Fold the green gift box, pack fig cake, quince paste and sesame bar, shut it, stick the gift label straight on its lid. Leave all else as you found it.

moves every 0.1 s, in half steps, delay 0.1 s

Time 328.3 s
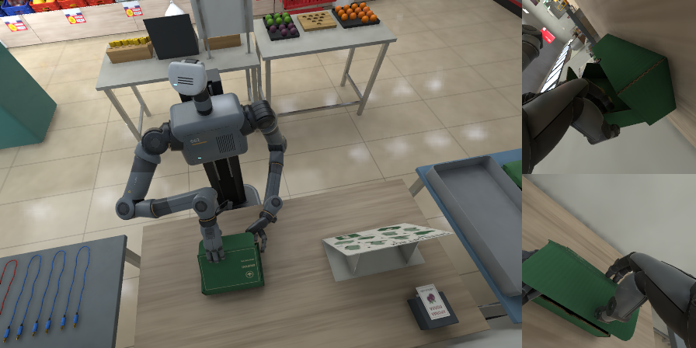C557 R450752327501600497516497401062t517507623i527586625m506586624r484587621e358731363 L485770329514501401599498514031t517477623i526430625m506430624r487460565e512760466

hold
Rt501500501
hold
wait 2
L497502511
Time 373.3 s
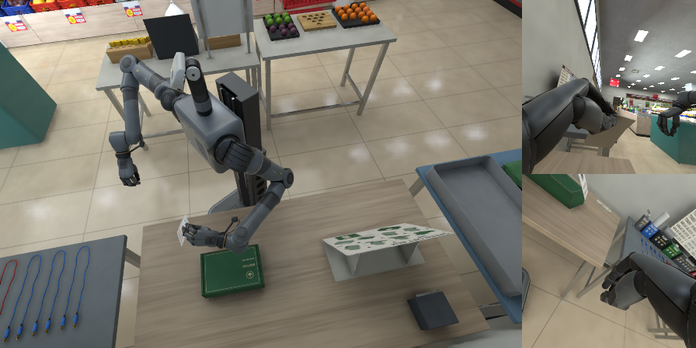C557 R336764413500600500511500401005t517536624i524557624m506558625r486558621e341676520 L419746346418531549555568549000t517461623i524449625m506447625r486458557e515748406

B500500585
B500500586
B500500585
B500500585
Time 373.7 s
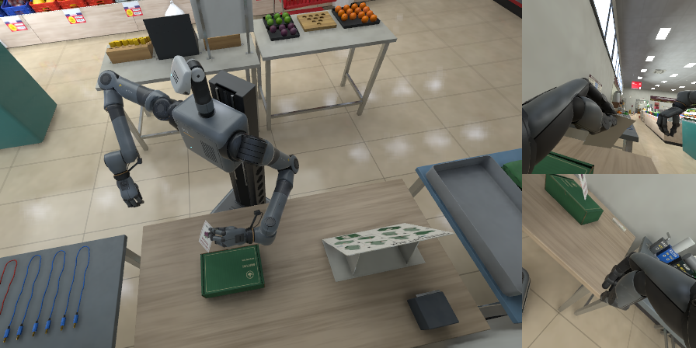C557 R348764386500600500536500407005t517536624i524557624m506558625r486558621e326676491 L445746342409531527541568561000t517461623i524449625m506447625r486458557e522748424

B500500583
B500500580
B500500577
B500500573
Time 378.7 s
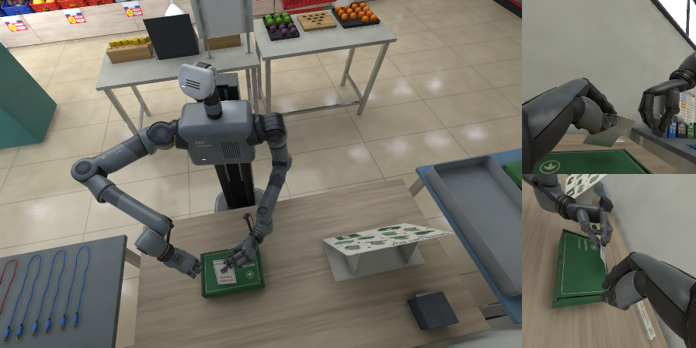C557 R424755311500600500590500457005t517536624i524557624m506558625r486558621e335689378 L458755314418524448474566571000t517461624i524449624m506447625r486458557e516762441

L497534509504496504500e483500515
L496536518507500501500e505496515
L498536528507502501500e513494521
L498532528508502500500
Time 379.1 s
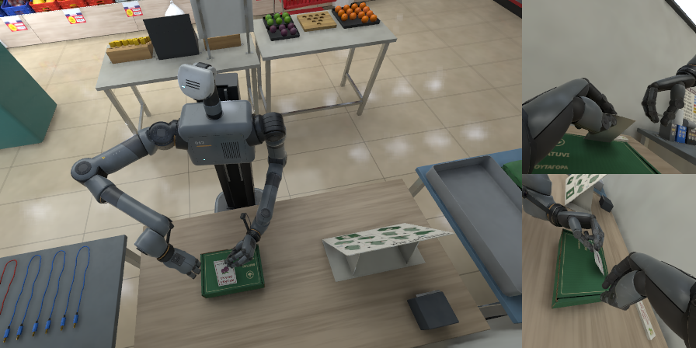C557 R424755310501600500590500457005t517536624i524557624m506558625r486558621e336689378 L457763317420521444466562571000t517461624i524449624m506447625r486458557e512762446

L498528520510500501500
L496522513507500501500
L499518507504500501500
L499512504
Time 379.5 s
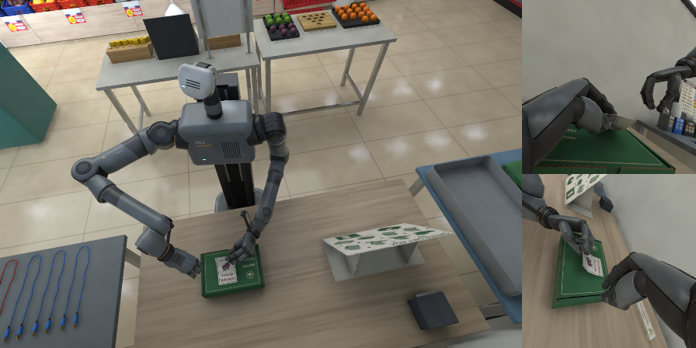C557 R424755311500600500590500457005t517536624i524557624m506558625r486558621e336689378 L457769321420524445466557575000t517461624i524449624m506447625r486458557e514761449

L500508503
L500504503
hold
hold
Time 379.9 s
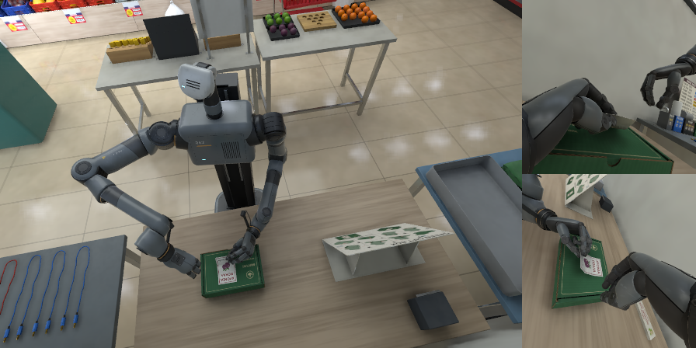C557 R424755311500600500590500457005t517536624i524557624m506558625r486558621e336689378 L457771322420524445466557575000t517461624i524449624m506447625r486458557e512761450

hold
hold
hold
L500498500
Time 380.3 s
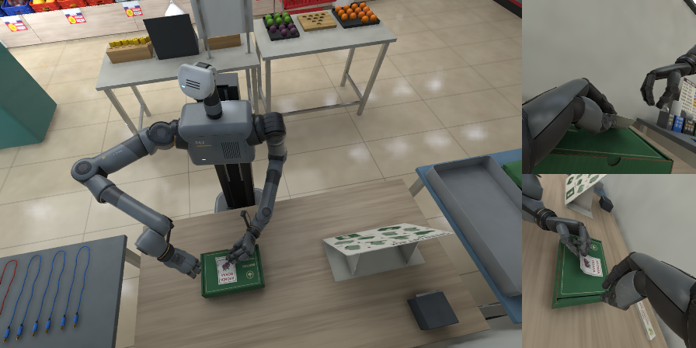C557 R424755311500600500590500457005t517536624i524557624m506558625r486558621e336689378 L457771322420524445466556575000t517461624i524449624m506447625r486458557e512761450

hold
L499498501
hold
hold
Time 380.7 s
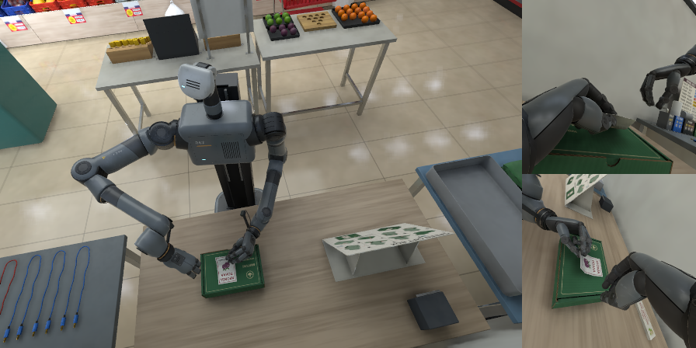C557 R424755311500600500590500457005t517536624i524557624m506558625r486558621e336689378 L456771322420524445466556575000t517461624i524449624m506447625r486458557e512761450

Ri500501501
Rt514506499i501514503m500505502r500501500
Rt537520491i504543499m500526505r499515503
Rt546536477i506563487m500560500r496544502
Rt533547463i507566470m500580480r494565489
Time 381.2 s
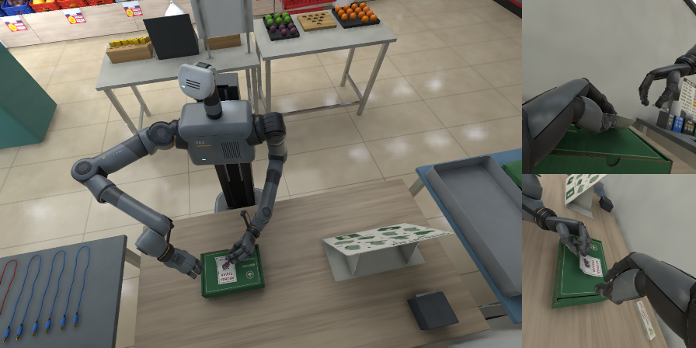C557 R424755311500600500590500457017t545548620i527588627m506576629r486568624e336689378 L456771322420524445466556575000t517461624i524449624m506447625r486458557e512761450

Rt504548459i505540474r494561477 Lt503490497
Rt494530473i502518484
Rt491513490i500502498m500510491r499514490
Rt494501501i499491509m500498502r499506495
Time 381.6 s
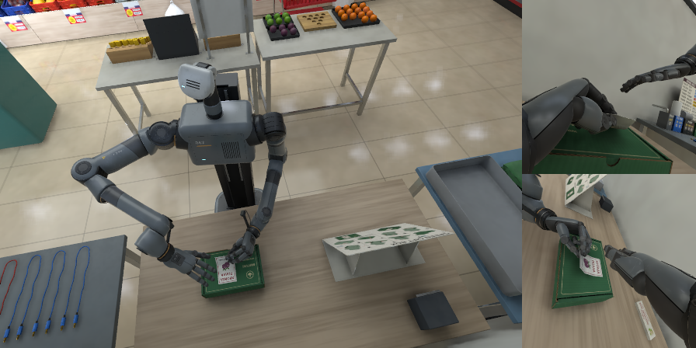C557 R424755311500600500590500457028t564599576i533641599m506646608r479637604e336689378 L456771322420524445466556575000t517461624i524449624m506447625r486458557e512761450

Rt495488509i495460526m500461518r502480512
Rt489474512i493430526m500413505r506433514
Rt479461508i492423512m500409468r508408481
Rt469458497i495451500m500444450r505432454
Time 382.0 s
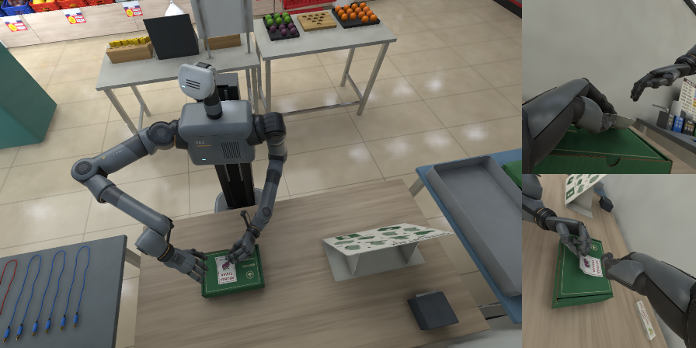C557 R424755311500600500590500457000t553583586i527586628m506578621r484589619e336689378 L456771322420524445466556575000t517461624i524449624m506447625r486458557e512761450

Rt477471495r502471457
Rt486485495i500495499
Rt491495495i500498500r500499493
R504502498500498500500t497498498i500495498r500500495
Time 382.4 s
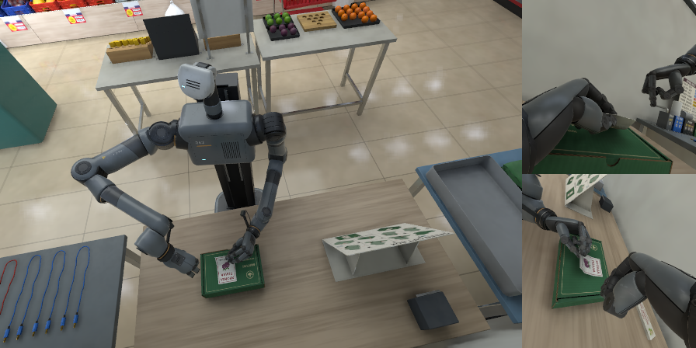C557 R424755311500600500590500457000t527546583i524552625m506544576r487540571e336689378 L456771322420524445466556575000t517461624i524449624m506447625r486458557e512761450

R531514488500488492500t498498499i500496499e516510477
R559524479498478482500t499499499
R574530474499474477500t499499498
R576532473498472476500t499500498i500499500
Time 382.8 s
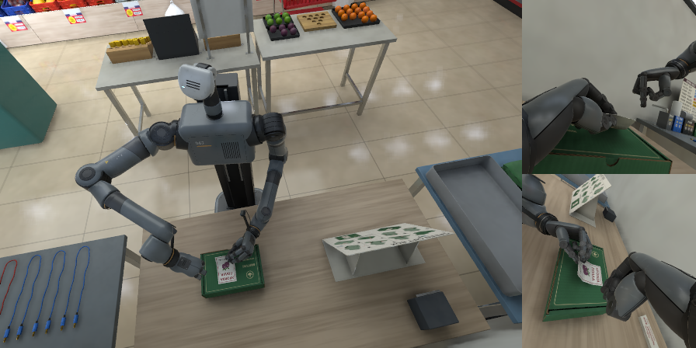C557 R433759308509600500594491467000t525544582i524548624m506544575r487540567e339692373 L456770322420524445466556575000t517461624i524449624m506447625r486458557e513762450

R573534476498472476500
R567540479498472476500
R556554482498474476500
R542562485498476479500
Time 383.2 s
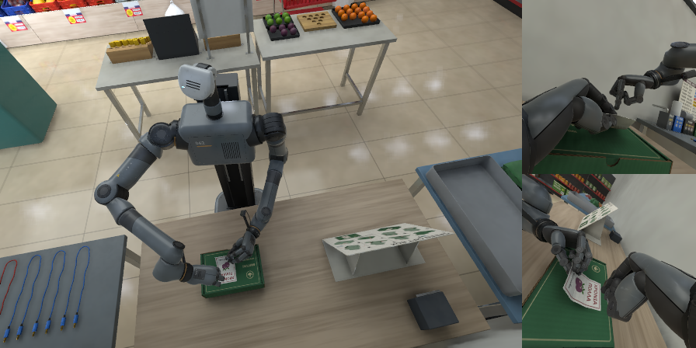C557 R449767303527596503596474488000t524544581i523547624m506544575r487540567e351706365 L456770322420524445466557575000t517461624i524449624m506447625r486458557e513762450

R524550492497484486500
R507528498
R499514501
R499508501
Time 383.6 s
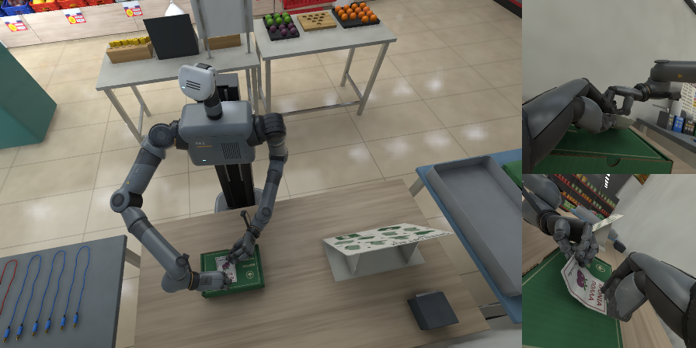C557 R454776301534594505594466497000t524544581i524547624m506544575r487540567e360717363 L456771322420524445466556575000t517461624i524449624m506447625r486458557e513762450

R500504500500500500500
R501502499
hold
hold
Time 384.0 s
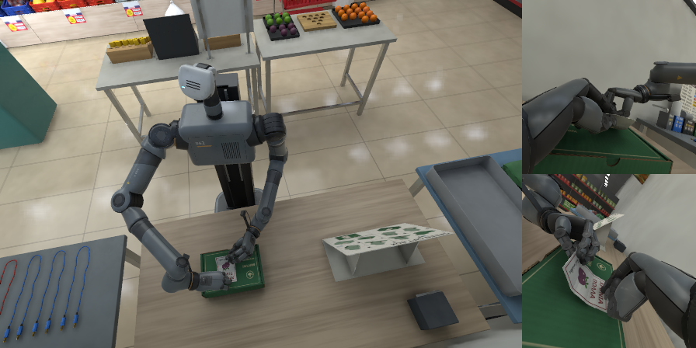C557 R454777301534594505594466497000t524544581i523547624m506544575r487540567e361718363 L456771322420524445466556575000t517461624i524449624m506447625r486458557e513762450

hold
hold
R501498501
hold
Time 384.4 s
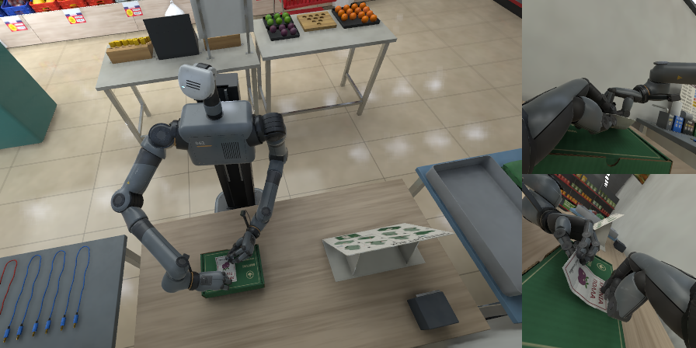C557 R454777301534594505594466497000t524544581i523547624m506544575r487540567e361718363 L456771322420524445466556575000t517461624i524449624m506447625r486458557e513762450

hold
hold
R500502500
R500508500
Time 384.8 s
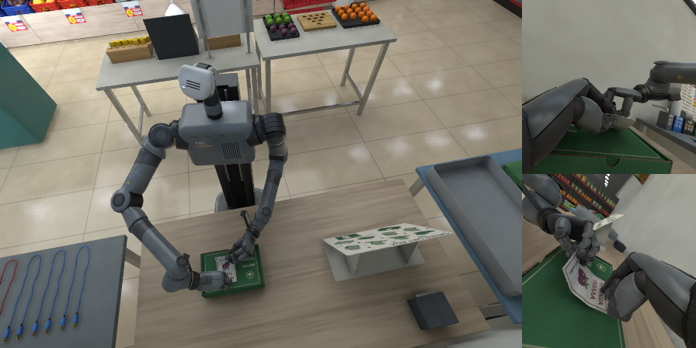C557 R454777302534594505594466497000t524544581i523547624m506544575r487540567e360718363 L456771322420524445466556575000t517461624i524449624m506447625r486458557e513762450

R500514500
R500514500
R500514500
R500516500
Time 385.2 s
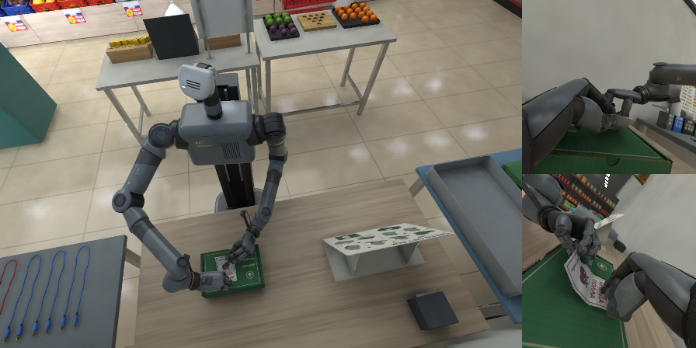C557 R454778302535594505594466497000t524544581i523547624m506544575r487540567e361719363 L456771322420524445466557575000t517461624i524449624m506447625r486458557e513762450

R497518500 L501500499
R497520500
R499520499
R500522500
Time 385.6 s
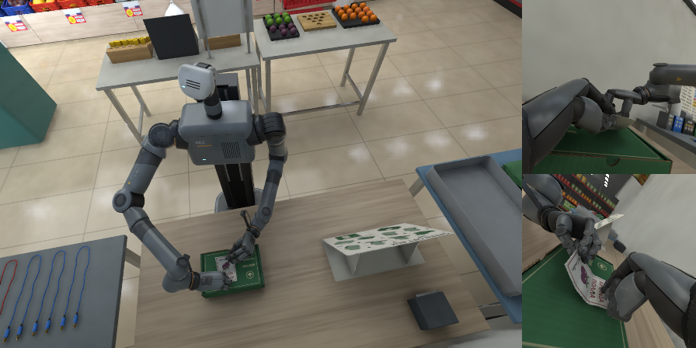C557 R454778302535594505594465497000t524544581i523547624m506544575r487540567e361719363 L456771323420524445466557575000t517461624i524449624m506446625r486458557e512762450

hold
hold
hold
hold
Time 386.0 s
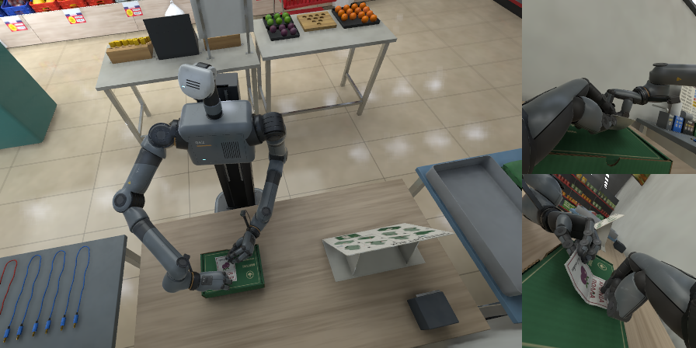C557 R454778302535594505594465497000t524544581i523547624m506544575r487540567e361719363 L456771323420524445466557575000t517461624i524449624m506446625r486458557e512762450

hold
Lt502490497i499508497m500504498
hold
hold
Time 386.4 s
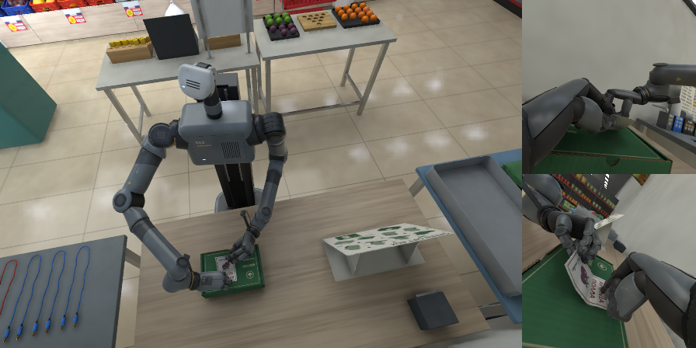C557 R454778302535594505594465497000t524544581i523547624m506544575r487540567e361719363 L456770323420524445466557575000t517461624i524449625m506446625r486458557e512762450

Lt501495499i500504499m500502499
Lt501500500i500499500m500501500
Lt500501500m500499500
Lt500502500i500498500m500498500
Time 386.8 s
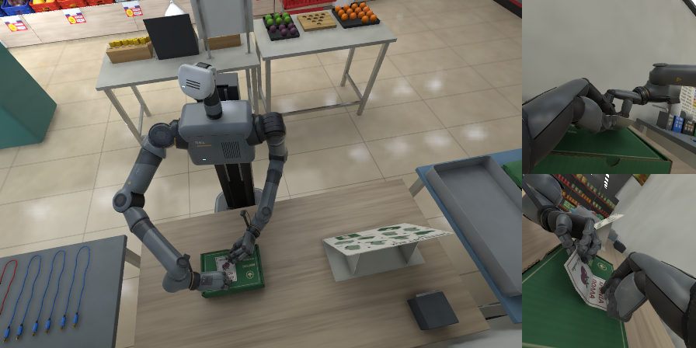C557 R454778302535594505594465497000t524544581i523547624m506544575r487540567e361719363 L456770323420524445466557575000t517462624i524449625m506446625r486458557e513762450

Lt501502500i500498500m500497500
Lt501503500i500497500m500497500
Lt501507499i501491500m500494499r500501504
R497524500 L500502497t501507500i501492500m500495500r500501505
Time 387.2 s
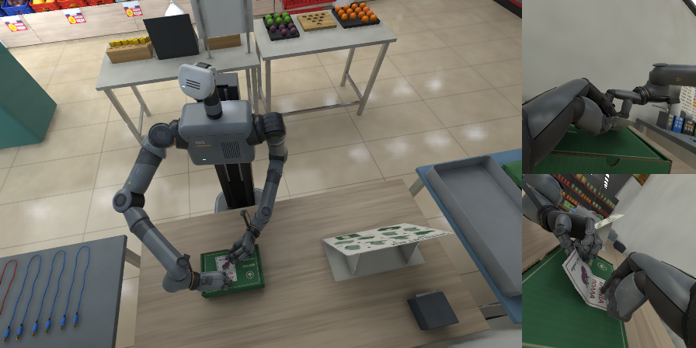C557 R454778302535594505594465497000t524544581i523547624m506544575r487540567e361719363 L456770323420524445466557575004t516465624i524446625m506443625r486458557e513762450

Lt502506499m500497500r500501505
Lt502504500r500501505
L501500496t503506500i500497500m500497500r500501505
L504498490
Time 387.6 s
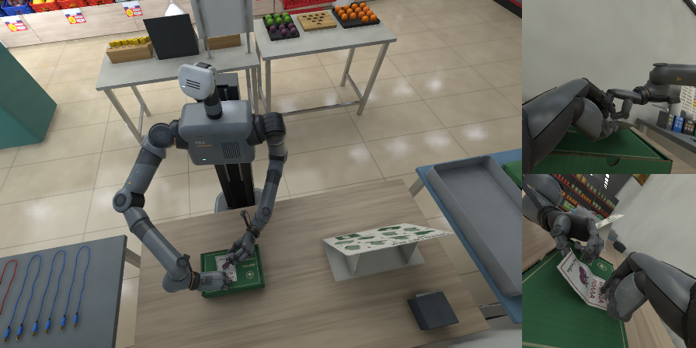C557 R454778302535593505594465497000t524544581i523547624m506544575r487540567e361719363 L456771322420524445466557575016t516471623i525439625m506439625r487459564e512762450

L507498487t503507500i500495500m500495500
L504500490m500497500
L503500494t501506500i500496500m500496500
L501498499t500504500
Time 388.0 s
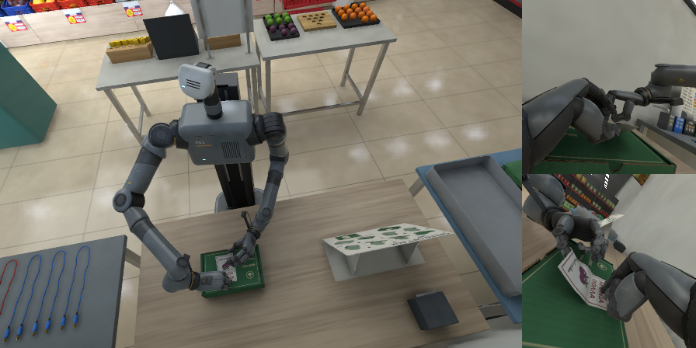C557 R454778302535593505594465497000t524544581i523547624m506544575r487540567e361719363 L457770321420524445466557575027t518477623i525434625m506434625r487460566e514762448

L501498501
L500498506t500501500
L499498507t501500501
Ri500500499 L501502501503500500500t500496501
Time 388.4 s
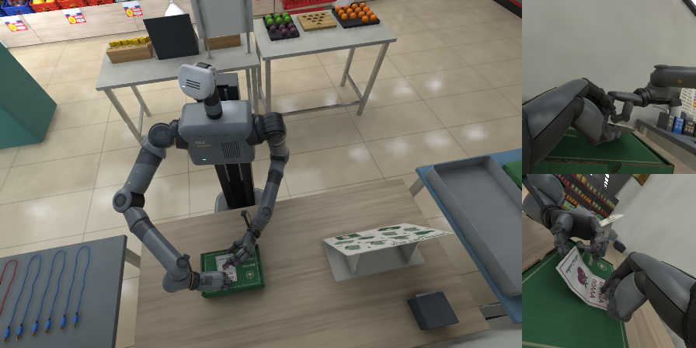C557 R454778302535593505594465497000t524544581i524547624m506544575r487540567e361719363 L457769322420524445466557575032t518480623i525432625m506431625r487460566e514762449

Lt499495500
R500522500
L500502497
R500524500i500501500 Lt500499500
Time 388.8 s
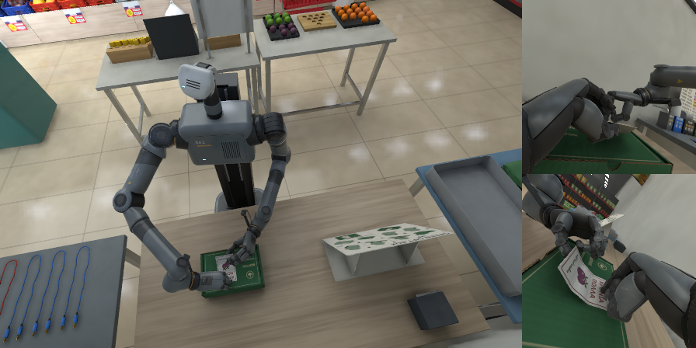C557 R454778302535594505594465497000t524543581i523547624m506544575r487540567e361720363 L457769322420524446466556575028t517476623i525432625m506431625r487460566e516761449

hold
Ri500502500 L503504494
Ri500503500
L500504494
Ri500504501
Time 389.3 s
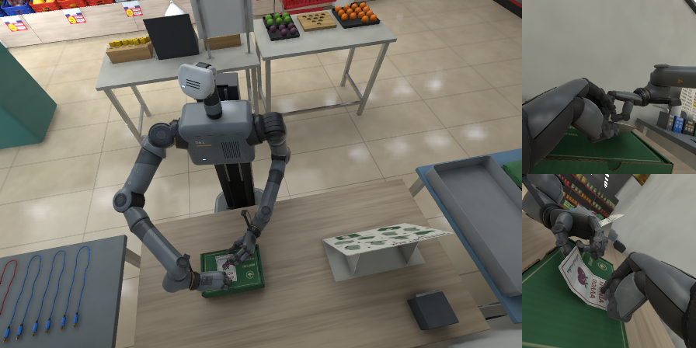C557 R454778302535594505594465497000t524543581i523547624m506544575r487540567e362720363 L457769322420524446466556575027t517475623i525432625m506431625r487460566e516762449

hold
Ri500505501 Lm500501500
L500502503t500499500
Ri500505501 L500500508
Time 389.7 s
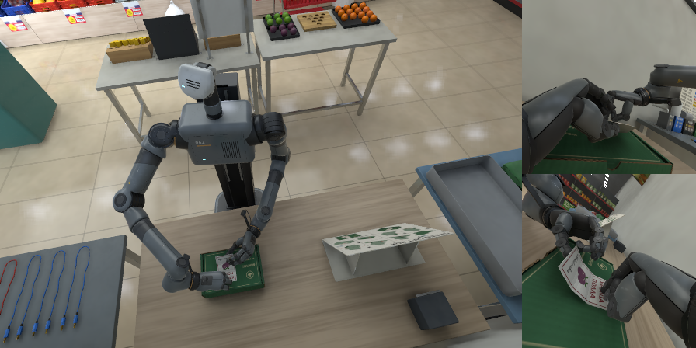C557 R454778302535594505594465497000t524543581i524547624m506544575r487540567e361720363 L457769322420524446466556575027t517475623i525432625m506432625r487460566e516762449

Ri501506501 L499500513
L498498517
Ri501506501 L496496521
Ri501507501 L498496526
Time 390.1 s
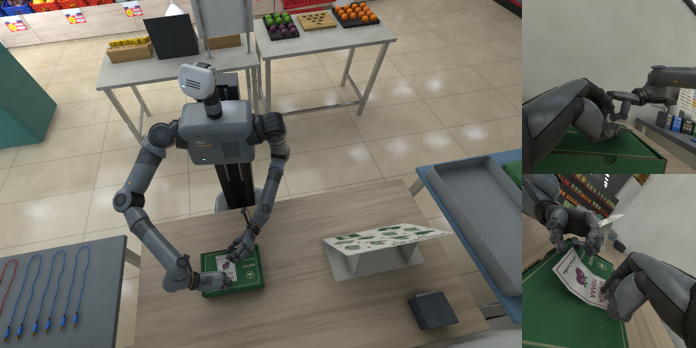C557 R454778302535594505594465497000t524543581i524548624m506544575r487540567e361720363 L456769326420524446466556575026t517474623i525432625m506432625r487460566e515761453

L496498530
Ri501507502 L495500531500500497500
Ri501508502 L491498530500498486500
L489494529499498472500e618472480
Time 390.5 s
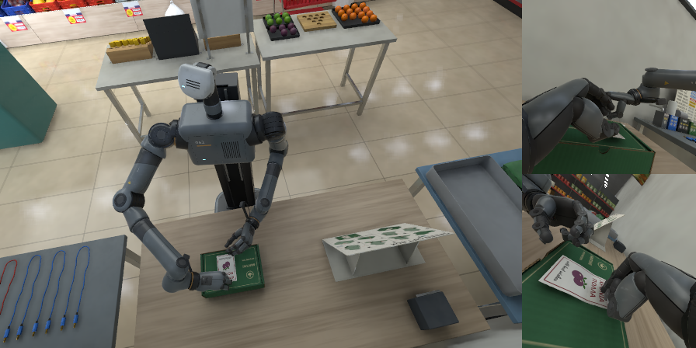C557 R454778302535594505594465497000t524543581i524548624m506544575r487540567e361720363 L455768333420525445466556575026t517474623i525432625m506432625r487460566e513758460

L491494530499496463500e675456432
L494500536500494456500e662446414
R503524500 L492506537502492452500e609454427
Ri501508502 L488512536502494449500e562468446
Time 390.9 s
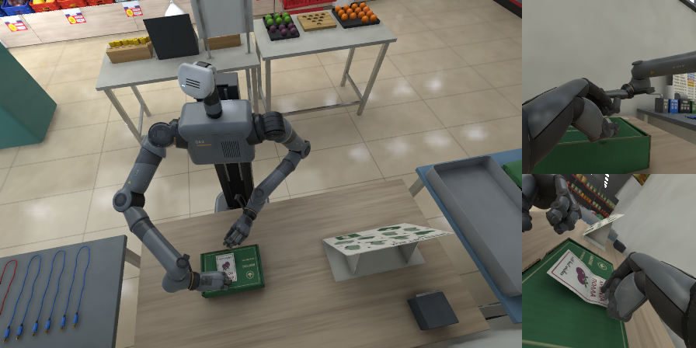C557 R454778301535594505594465497000t524544581i524548624m506544575r487540567e362719364 L453767340431544442479564574026t517474623i525432625m506432625r487460566e543750450

L489522529502494449500e532484458
Ri501508502 L492532517500494448500e512498462
L494540506500496448500e498508462
L494542497502496449500e486514465
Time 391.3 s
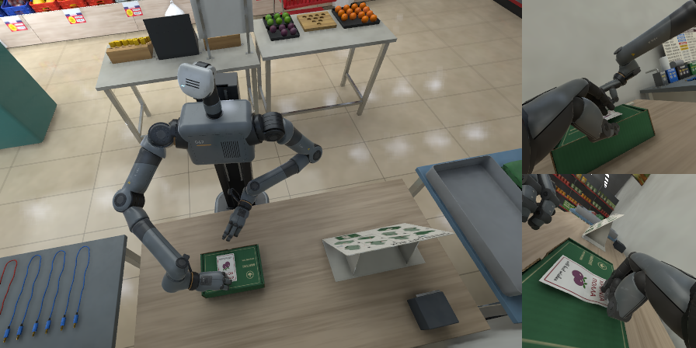C557 R453778301535594505594465497000t524544581i524549624m506544575r487540567e362719363 L452772347456566439501568573026t517474623i525432625m506432625r487460566e551746440

L496544493500494456500e481516471
L498544490499496472500e481514482
L502542486501498484500e487512490
L505536477e491508489
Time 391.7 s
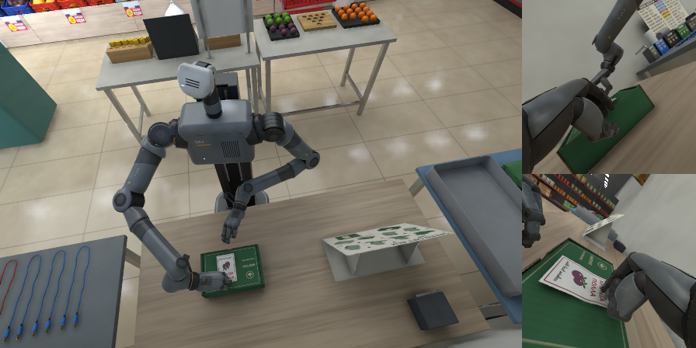C557 R453778301535594505594465497000t524544581i524549624m506544575r487540567e362719363 L451781346481576437519565573026t517474623i525432625m506432625r487460566e548749434

L505526474e495506487
L504512482e498502493
Ri501508502
hold
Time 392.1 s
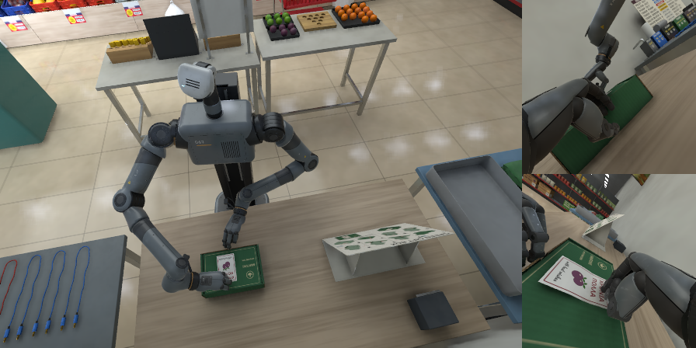C557 R453778301535594505594465497000t524544581i524549624m506544575r487540567e362719363 L452786343483576438521564574026t517474623i525432625m506432625r487460566e546751432

hold
hold
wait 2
Ri501509502 L504504496
Ri501509502
